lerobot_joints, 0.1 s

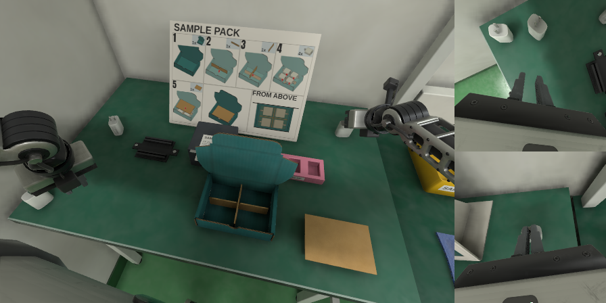R joints 57 25 -67 54 -130 35 -164, 691 -187 66, 68 20 -71, 27 -96 0, 5. L joints 90 97 -123 133 -130 76 -76, 255 426 91, 7 30 -95, 85 -52 -10, 22. Torso joints 447. Base. Head 17 52. Camera 112 22 533, 59 18 -78, 30 -96 0
{"right_j1.pos": 57.4, "right_j2.pos": 25.1, "right_j3.pos": -66.9, "right_j4.pos": 53.7, "right_j5.pos": -129.8, "right_j6.pos": 34.8, "right_j7.pos": -163.7, "right_grip.pos": 5, "left_j1.pos": 90.2, "left_j2.pos": 97.3, "left_j3.pos": -122.7, "left_j4.pos": 132.9, "left_j5.pos": -130.0, "left_j6.pos": 75.9, "left_j7.pos": -76.2, "left_grip.pos": 20, "t1.pos": 446.8, "forward.pos": 0.0, "left.pos": 0.0, "turn_left.pos": 0.0, "pan.pos": 17.2, "tilt.pos": 51.5}

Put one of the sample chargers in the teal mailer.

{"right_j1.pos": 57.3, "right_j2.pos": 24.9, "right_j3.pos": -67.0, "right_j4.pos": 53.3, "right_j5.pos": -129.8, "right_j6.pos": 34.5, "right_j7.pos": -163.8, "right_grip.pos": 6, "left_j1.pos": 87.5, "left_j2.pos": 106.6, "left_j3.pos": -120.2, "left_j4.pos": 131.7, "left_j5.pos": -134.4, "left_j6.pos": 72.8, "left_j7.pos": -77.0, "left_grip.pos": 20, "t1.pos": 448.8, "forward.pos": 0.0, "left.pos": 0.0, "turn_left.pos": 0.0, "pan.pos": 17.1, "tilt.pos": 51.5}
